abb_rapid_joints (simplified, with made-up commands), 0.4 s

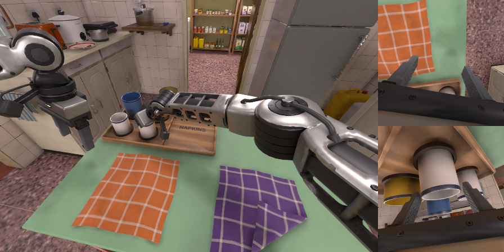R joints 84 -19 -106 47 -97 31 -161, 540 263 79, 40 59 -70, -82 57 1, 79. L joints 119 75 -112 120 99 -102 25, 334 348 175, -11 13 -99, 31 95 9, 84. Torso joints 372. Base. Camera 123 14 452, 74 13 -67, 17 -99 0
T_ROB_R: MoveAbsJ [84.4,-19.0,-106.2,46.7,-97.4,31.4,-161.0], v10, fine, tool0;
T_ROB_R: g_MoveTo 78.9;
T_ROB_L: MoveAbsJ [119.5,75.4,-111.7,120.0,98.7,-102.0,25.4], v10, fine, tool0;
T_ROB_L: g_MoveTo 83.8;
Set_torso [371.6];
Set_base [0.0,0.0,0.0];

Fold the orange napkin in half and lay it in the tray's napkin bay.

T_ROB_R: MoveAbsJ [91.7,-16.7,-102.8,53.5,-94.2,40.7,-146.8], v150, fine, tool0;
T_ROB_R: g_MoveTo 72.7;
T_ROB_L: MoveAbsJ [116.5,72.6,-112.5,119.7,95.0,-103.3,11.4], v40, fine, tool0;
T_ROB_L: g_MoveTo 72.8;
Set_base [-0.1,0.0,0.0];
